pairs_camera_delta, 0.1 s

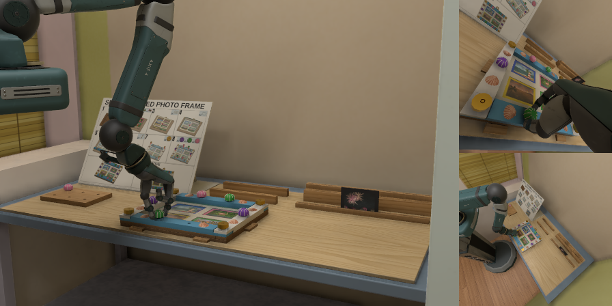R -177 148 1353, 2 99 16, 79 -12 60, 11, tips 15 28 124, 16 64 125, 7 45 63. Base. Camera 1259, -1 -98 -19

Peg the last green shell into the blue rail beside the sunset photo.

position x=+1 y=+10 z=+2 rotation rx=+0.0 ry=+0.0 rz=+0.1 grip=-11 thumb thumb_x=+5 thumb_y=+33 thumb_z=-14 index index_x=+5 index_y=-32 index_z=-15 | base forward=+0 left=+0 turn_left=+0.0
